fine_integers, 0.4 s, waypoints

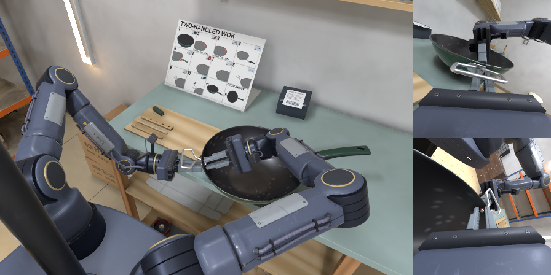R 435 -45 84, -52 78 -35, 18 50 84, 13. L 417 -18 68, 43 -90 -1, -87 -41 26, 7. Base. Camera -97 -351 746, 64 38 -67, 51 -86 0
43475,-4543,8435,1541,-21984,-13245,1323,41656,-1829,6750,15915,-7376,13344,712,0,0,0

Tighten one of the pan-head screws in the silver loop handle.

43506,-4558,8367,8254,-22316,-16081,623,41729,-1909,6772,15887,-7399,13345,489,-31,-72,-1
